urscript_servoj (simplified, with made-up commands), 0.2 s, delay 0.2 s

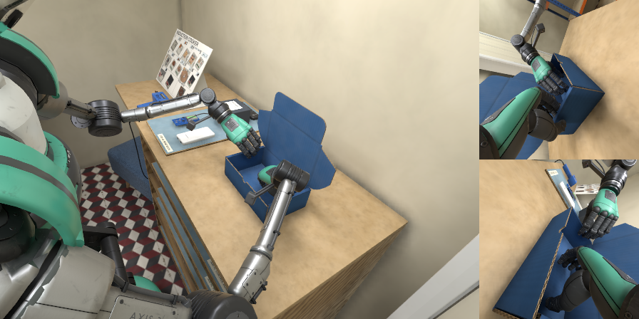R joints 49 24 -44 82 64 -61 -60, 585 -47 818, 35 0 -94, 9 100 3, 71, tips 13 3 124, 20 89 125, 4 89 125, -13 90 122, -27 90 109. L joints 41 30 -28 87 77 -64 -86, 595 113 865, 53 -17 -83, 10 98 -14, 9, tips 14 -37 123, 20 -60 125, 4 -60 125, -13 -62 122, -28 -64 109. Torso joints 241. Base. Camera 179 -435 1366, 45 65 -61, 85 -52 7
right: servoj([0.8492, 0.4263, -0.7599, 1.4362, 1.1091, -1.0685, -1.0455])
right: rq_move(66)
right: set_thumb([0.013, 0.003, 0.124])
right: set_index([0.020, 0.089, 0.125])
right: set_middle([0.004, 0.089, 0.125])
right: set_ring([-0.013, 0.090, 0.122])
right: set_little([-0.027, 0.090, 0.109])
left: servoj([0.7157, 0.5294, -0.4851, 1.5177, 1.3494, -1.1089, -1.5022])
left: rq_move(232)
left: set_thumb([0.014, -0.037, 0.123])
left: set_index([0.020, -0.060, 0.125])
left: set_middle([0.004, -0.060, 0.125])
left: set_ring([-0.013, -0.062, 0.122])
left: set_little([-0.028, -0.064, 0.109])
set_torso([0.241])
set_base([0.000, 0.000, 0.0000])

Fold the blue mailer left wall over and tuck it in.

right: servoj([0.8417, 0.4144, -0.7658, 1.3973, 1.1135, -1.0532, -1.0715])
right: rq_move(72)
right: set_thumb([0.016, 0.005, 0.124])
right: set_index([0.021, 0.090, 0.125])
right: set_little([-0.027, 0.092, 0.108])
left: servoj([0.8271, 0.5518, -0.4714, 1.5041, 1.3547, -1.2676, -1.2285])
left: rq_move(185)
left: set_thumb([0.015, -0.027, 0.125])
left: set_index([0.020, -0.067, 0.126])
left: set_middle([0.004, -0.067, 0.126])
left: set_ring([-0.013, -0.068, 0.121])
left: set_little([-0.028, -0.070, 0.109])
set_base([0.000, 0.000, -0.0001])
